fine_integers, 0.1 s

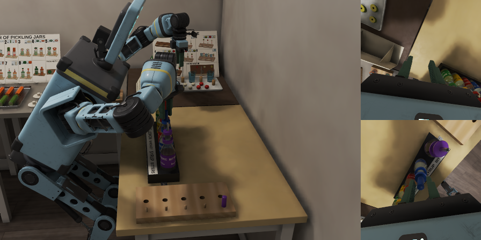R 403 -170 226, -1 1 -100, -62 -79 0, 29. L 449 339 260, 0 -1 -100, 34 -94 1, 42. Base. Camera 466 -1449 861, -1 89 -46, 100 1 1
40288,-17040,22631,-29647,10254,134,2920,44948,33948,26017,30869,5426,13,4172,0,0,0

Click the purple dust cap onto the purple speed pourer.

40318,-17147,23781,-29661,10249,133,2920,44956,33930,26015,30869,5426,11,4173,-2,-8,1
